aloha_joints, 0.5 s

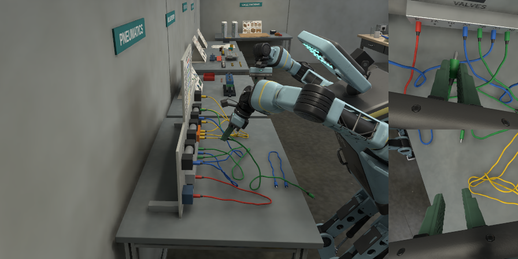R joints 142 77 -85 103 115 -109 -54, 412 -413 281, 2 24 -97, 100 -4 1, 26. L joints 148 9 -115 86 94 -60 69, 604 -6 207, 50 -8 -86, -14 -99 1, 12. Torso joints 408. Base. Camera 655 1172 761, 6 -91 -40, -100 -6 -2
[2.577, 0.154, -2.013, 1.503, 1.649, -1.054, 1.203, 0.11, 2.477, 1.340, -1.490, 1.792, 2.012, -1.897, -0.936, 0.24, 0.408, 0.000, 0.000, 0.000]

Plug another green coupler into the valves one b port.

[2.364, -0.002, -2.121, 1.209, 1.575, -0.981, 1.259, 0.00, 2.476, 1.341, -1.490, 1.793, 2.012, -1.896, -0.936, 0.24, 0.408, 0.000, 0.000, 0.000]
